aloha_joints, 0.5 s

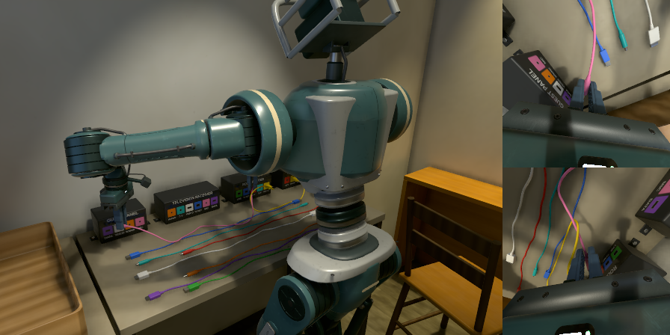R joints 91 21 -114 95 -91 67 -58, 441 -66 92, 0 -1 -100, 75 67 -1, 9. L joints 80 70 -100 94 -95 71 -108, 438 415 89, 1 0 -100, -74 67 0, 10. Torso joints 447. Base. Camera -541 634 609, 77 -54 -34, -57 -82 1
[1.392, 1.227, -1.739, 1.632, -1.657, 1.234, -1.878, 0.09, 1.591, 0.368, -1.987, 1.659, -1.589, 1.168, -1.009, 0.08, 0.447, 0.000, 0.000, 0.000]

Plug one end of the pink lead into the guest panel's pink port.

[1.416, 1.163, -1.769, 1.683, -1.677, 1.235, -2.125, 0.00, 1.561, 0.166, -1.958, 1.500, -1.555, 1.179, -1.304, 0.00, 0.447, 0.000, 0.000, 0.000]
